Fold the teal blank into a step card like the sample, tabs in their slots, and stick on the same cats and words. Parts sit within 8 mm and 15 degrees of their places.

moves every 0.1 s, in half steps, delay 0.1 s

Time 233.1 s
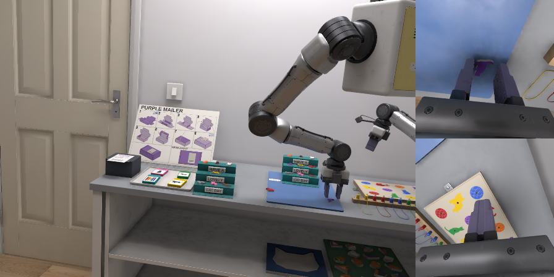C511 R690585663476596513550501586000e734566587 L630622594500600500599500485032e553548582

L498514500
L498508500500500500497
hold
L500506500500500500497
hold
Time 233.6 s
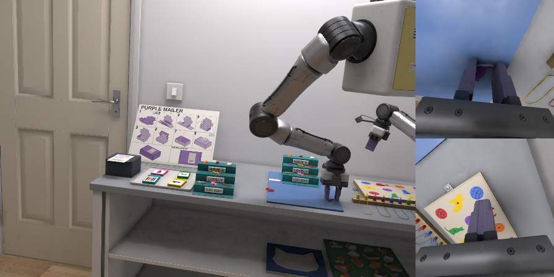C511 R690586663476596513550501586000e734566587 L630624594500600500599500486025e554549582

hold
hold
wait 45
L500490498
L500474498
L492454501500498500497
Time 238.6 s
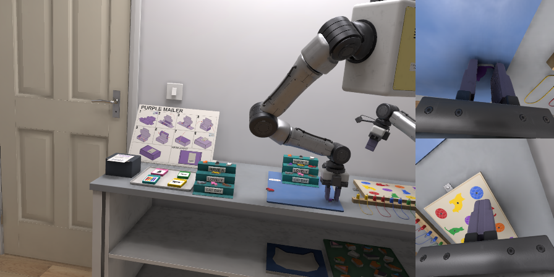C511 R690585663476596513550501586000e734566587 L630623594500600500599500486023e554549582

L477444505500488500500
L442452508500460500500
L408470509500432500500
L386482508500418500497
L382488503500416500500
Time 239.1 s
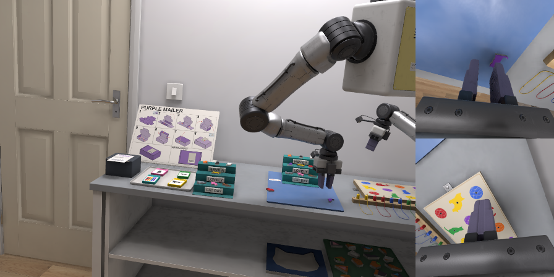C511 R690585663476596513550501586000e734566587 L616611595500600500598499521017e537542571

L383490496500416500497
L386492490500416502500
L385494484500416502497
L386496480502418500500
L385496484502418502497
